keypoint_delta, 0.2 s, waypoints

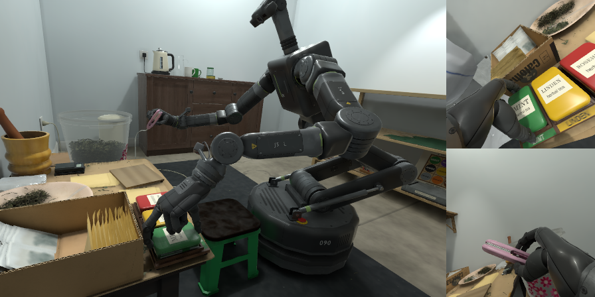R -327 219 1183, -18 19 -96, -79 -61 3, 25, tips 11 27 123, 24 67 124, 7 68 124, -10 41 60, -21 40 55. L -81 337 455, 0 100 -2, 87 1 49, 95, tips 13 9 123, 24 -101 125, 6 -101 125, -10 -43 56, -22 -42 51. Base. Camera 379, 2 28 96, 100 -8 0

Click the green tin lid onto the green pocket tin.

R500499500487490500513510499t501515496i499492498m499492498r500500497l500501498 L501499500487500494513501509t501478503i499510502m500509501r500500500l501500501 B500500500
